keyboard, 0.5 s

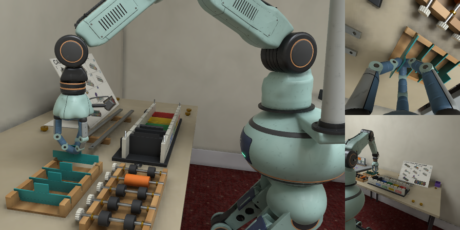R -236 294 636, 0 100 0, -13 0 -99, 0, tips 0 -9 146, 4 4 145, -6 4 145. Base. Camera 368, 2 28 96, 100 -7 0

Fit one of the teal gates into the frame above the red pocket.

> d15 r48 w71 z17
